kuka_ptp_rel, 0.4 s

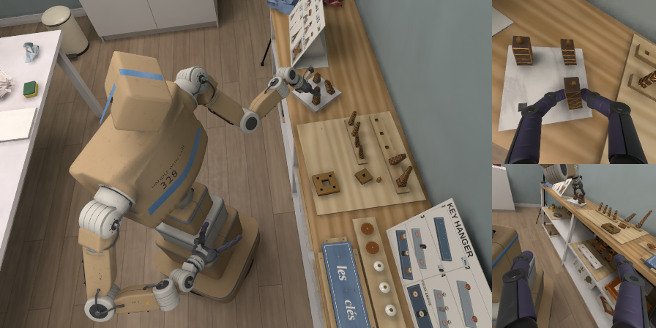R joints 2 44 -23 116 -53 9 107, 269 -94 124, 11 94 -33, 98 -5 19, 126, tips 0 -74 146, 0 74 147. L joints 31 8 66 88 15 -70 64, 371 698 73, 48 42 -77, 82 -52 23, 17, tips 0 16 145, 0 -17 146. Torso joints 543. Base. Camera 645 -425 1381, -28 43 -86, 91 41 -9

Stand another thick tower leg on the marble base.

R: PTP_REL {A1 0.05, A2 -0.02, A3 -0.01, A4 -0.04, A5 -0.02, A6 0.00, A7 0.02}
L: PTP_REL {A1 0.17, A2 -0.18, A3 0.55, A4 -0.42, A5 -0.49, A6 0.66, A7 -0.16}
L: GRIP(2.3)
L: SET_thumb({thumb_x 0.0, thumb_y 17.6, thumb_z 8.5})
L: SET_index({index_x 0.0, index_y -26.3, index_z 16.5})
